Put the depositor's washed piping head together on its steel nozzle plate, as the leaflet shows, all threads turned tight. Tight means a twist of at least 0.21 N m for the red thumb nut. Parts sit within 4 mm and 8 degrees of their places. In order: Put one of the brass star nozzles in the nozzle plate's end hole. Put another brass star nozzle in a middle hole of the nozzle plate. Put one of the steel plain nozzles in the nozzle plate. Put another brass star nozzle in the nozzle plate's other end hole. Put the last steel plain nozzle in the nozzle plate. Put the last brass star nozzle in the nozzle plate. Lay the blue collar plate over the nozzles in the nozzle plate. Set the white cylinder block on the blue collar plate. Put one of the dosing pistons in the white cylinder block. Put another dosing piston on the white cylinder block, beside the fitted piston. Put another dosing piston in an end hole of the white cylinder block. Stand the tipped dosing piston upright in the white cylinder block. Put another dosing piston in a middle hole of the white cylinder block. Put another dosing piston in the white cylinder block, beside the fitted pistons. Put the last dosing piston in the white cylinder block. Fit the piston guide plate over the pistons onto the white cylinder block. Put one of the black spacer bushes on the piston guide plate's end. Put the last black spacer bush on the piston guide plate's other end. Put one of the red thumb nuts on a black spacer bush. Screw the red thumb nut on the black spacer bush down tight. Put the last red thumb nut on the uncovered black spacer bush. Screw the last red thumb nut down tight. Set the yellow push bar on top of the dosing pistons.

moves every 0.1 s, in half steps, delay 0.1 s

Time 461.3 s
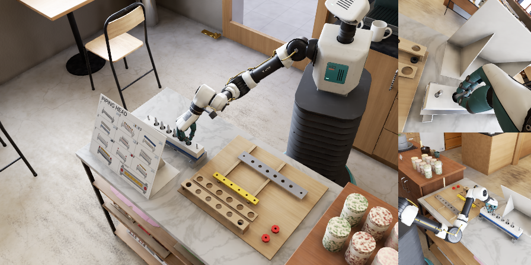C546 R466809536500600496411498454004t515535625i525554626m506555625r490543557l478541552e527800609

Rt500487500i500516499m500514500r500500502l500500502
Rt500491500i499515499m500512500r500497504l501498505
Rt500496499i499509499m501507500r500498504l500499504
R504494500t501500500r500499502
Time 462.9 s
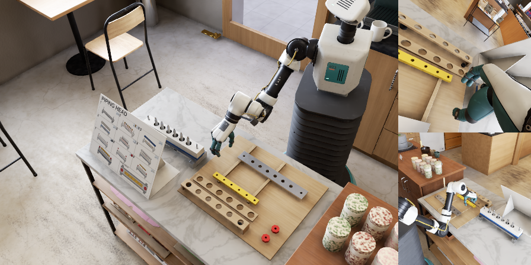C546 R507811518500600498423499437058t515510624i524583625m506584625r490541566l478539559e555818584

R593538462502488501500
R589536464502486501500
R579532469503488499500
R562524478501492498500
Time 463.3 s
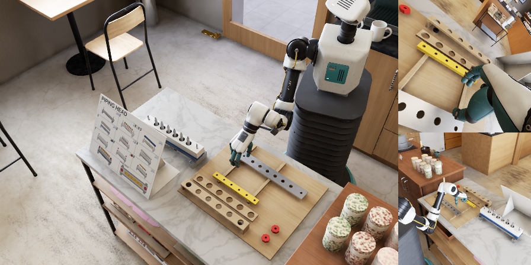C546 R527819510500600499429499430058t515510624i524583625m506584625r490541566l478539559e579823575

R537514486500496500500
R515504495500498500500
hold
hold
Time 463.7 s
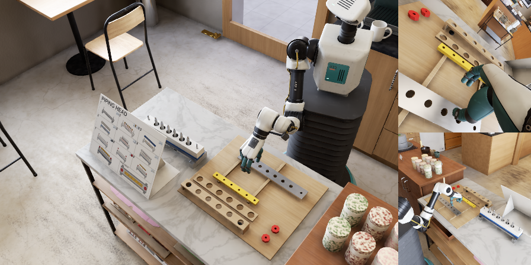C546 R535823507500600500432500427058t515510624i524583625m506584625r490541566l478539559e590824573

hold
B499507499
B497520499
B496535498
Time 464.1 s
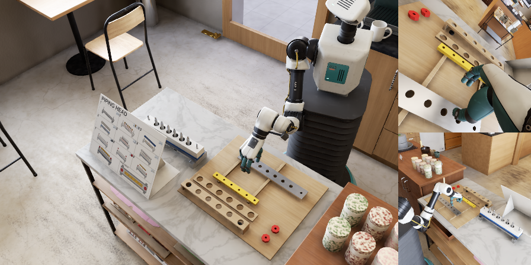C546 R535823507500600500432500427058t515510624i524583625m506584625r490541566l478539559e590824573

B495543497
B495543497
B495534498
B497518499
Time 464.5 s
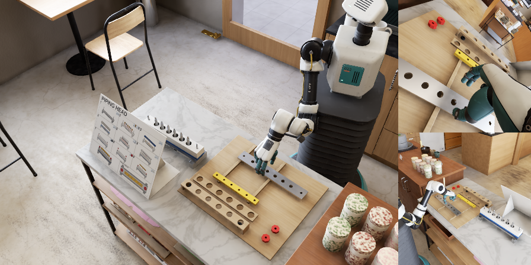C546 R552822502500600500431499427058t515510624i524583625m506584625r490541566l478539559e607823568

hold
hold
hold
hold
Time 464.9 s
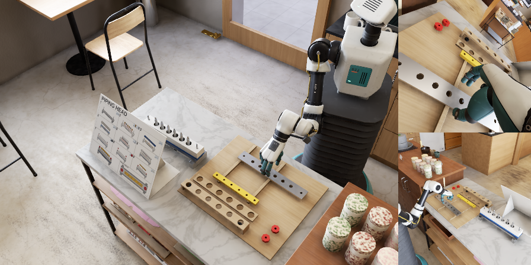C546 R554823502500600500431500428058t515510624i524583625m506584625r490541566l478539559e609824568

hold
hold
hold
hold
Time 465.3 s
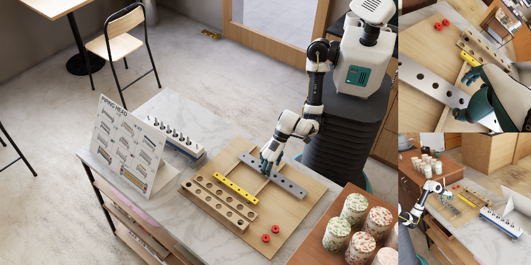C546 R555823502500600500431500428058t515510624i524583625m506584625r490541566l478539559e610824567

R498510503
R497524505
R500530504
R502530501
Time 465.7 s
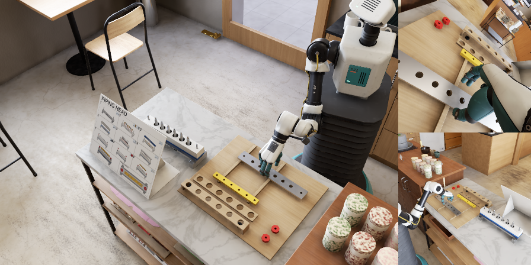C546 R554826502500600500431500428058t515510624i524583625m506584625r490541566l478539559e610825569

R503522499
R502516501t500506500i500494500m500495500
R502508501
R502506501m500495500
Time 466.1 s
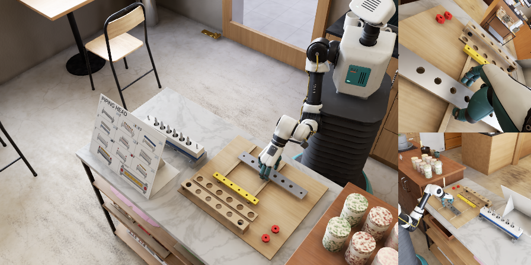C546 R554831502500600500431500428056t515511624i524582625m506583625r490541566l478539559e611826572

R503506502t500499500i500495500m500495500
Ri500495500m500495500
Rm500495500
Rm500501500
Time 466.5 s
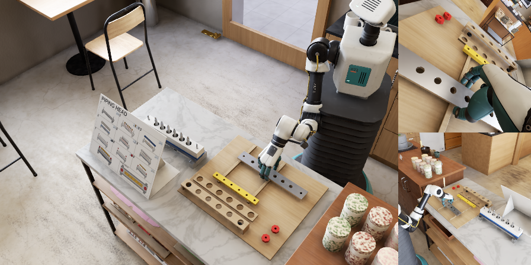C546 R554831502499600498431498428050t515513624i524580625m506576625r490541566l478539559e611826573

hold
Rt500501500i499500500m500499500
Rt501508500i499496500m500495499r500500499
Rt501515498i499493499m500492498r500500497l501501497
R503498502t501518497i499490499m500490497
R503488502r500500497
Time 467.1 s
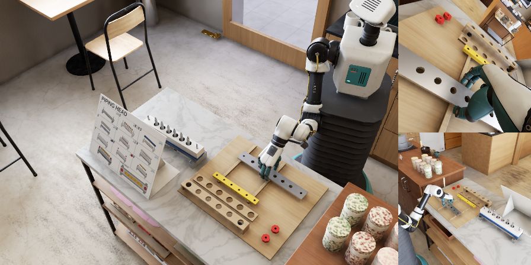C546 R554831502499600498431498428048t515515624i524580625m506576625r490541565l478539559e611827573

R503474502t500516498i499492500m499487497r500500497l501500498
R504458500l500500498
R504448500t500517497r500500497l500500498
R503446502i500494499m500489497r500500497l500500498
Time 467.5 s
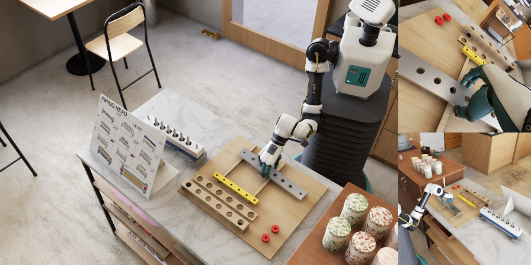C546 R554828502500600500431500428045t515515624i523576625m506575625r490541561l479540555e610825570

R502464501
R502484501t501517497i500494499m500488497r500501497l500501498
R502500501t501508498i500494499m500494499l500501498
Rt500494503i501499501m501501503r500500508l500499507
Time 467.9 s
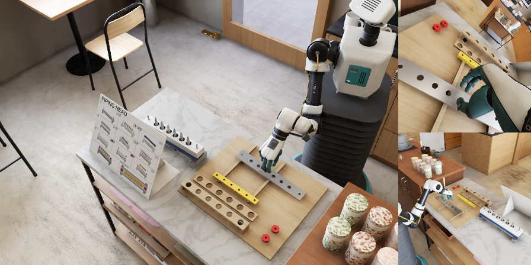C546 R554821502500600499431500428019t515532621i523569624m506564623r490541558l479540553e609823567

Rt499494504i501499502m501500503r500499509
Rt499496503m500499502
Rt500502501i500496500m500496500
Rt500506500i500493500m500495500
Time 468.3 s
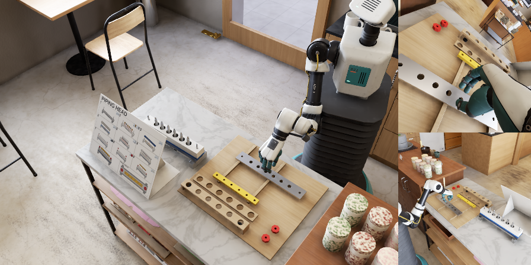C546 R554821502500600500431500428021t515529625i524567626m507563625r490540566l478539559e609823567

Rt500506500i500493500m500495500
Rt500505500i500494500m500495500
Rt500505500i500493500m500495500
Rt500505500i500493500m500495500
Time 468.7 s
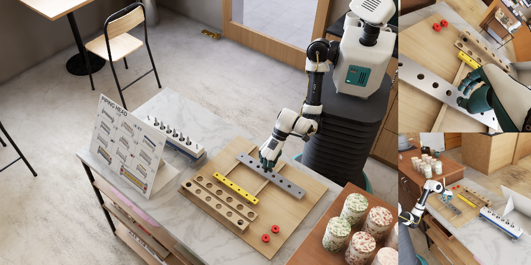C546 R554821502500600500431500428007t515535625i524559626m506557625r490540566l478539560e609823567

Rt500503500i500495500m500498500
R499500502t500486500i500515500m500516500
R496506502t500473500i501526500m500528500
R495512504t500471500i501529500
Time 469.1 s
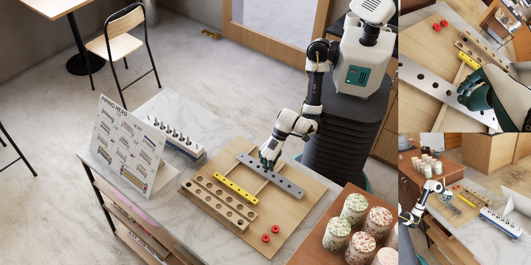C546 R554821502500600500431500428003t515537625i524556626m506556625r490540566l478539560e608823567

R495514504500498500500i499519499m500519500
R493512503
R493512503
R496508502
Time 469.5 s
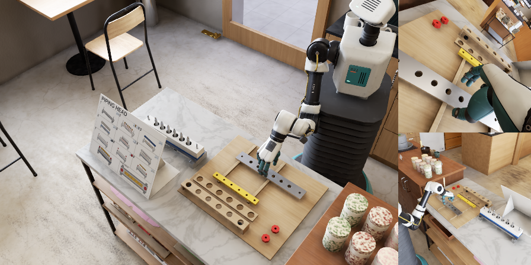C546 R552825503500600500432500427060t515509625i524584626m507584626r490540566l478539560e607825570

R499502502
hold
hold
R502512501501498503500
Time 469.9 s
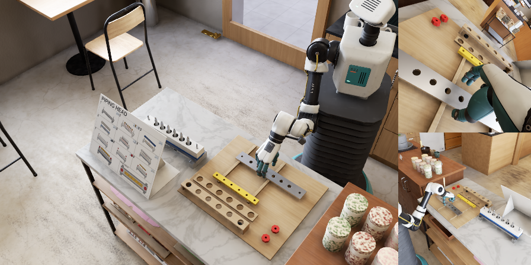C546 R551826503500600500432500427062t515508625i524585625m507586626r490540566l478539560e606825571

R502528501t500504500i500495500m500495500
R503530502
R502518501t500504500m500495500
R502508501t500503500i500495500m500495500
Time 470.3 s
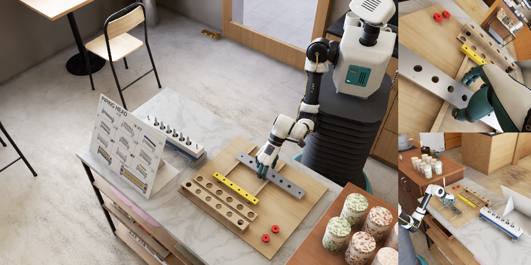C546 R551831503499600500432500426056t515510625i524582625m507582626r490540566l478539560e607827574

Rt500504500i500495500m500495500
Ri500495500m500494500
Rt500504500i500495500m500494500
Rt500500499i500499500m500499500
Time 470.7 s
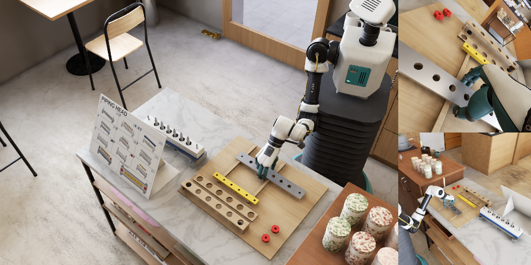C546 R551832503499600500432500426047t515514625i524577626m507577626r490540566l478539560e607827574

Rt500508499i500497500m500497499r500500499l501500499
Rt500515498i499494499m500494498r500500497l501500497
R502494501t501520497i499491498m499491497
R502488501r500500497l501500497
R502478501t501520496i499489498m499489497r500500497l501500497
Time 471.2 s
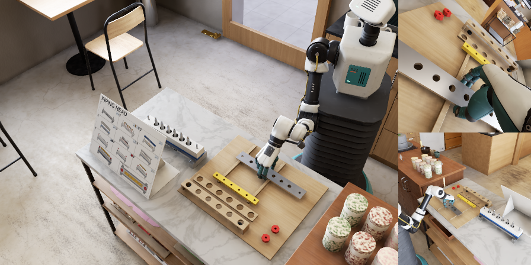C546 R551832503499600500432500426045t515515624i523576626m507576625r490540564l479539558e607827574

R503466499r500500497
R503458499r500500497l500500498
R503452502r500500497l500500498
R502448501
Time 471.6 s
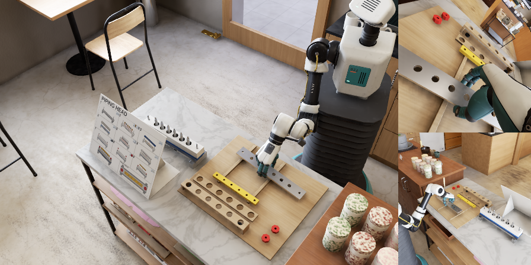C546 R551827503499600500432500426044t515515624i523575625m506575625r491540560l480539555e606826572

R502462501m500490498r500501498l500501498
hold
hold
Rr499501499l500501499
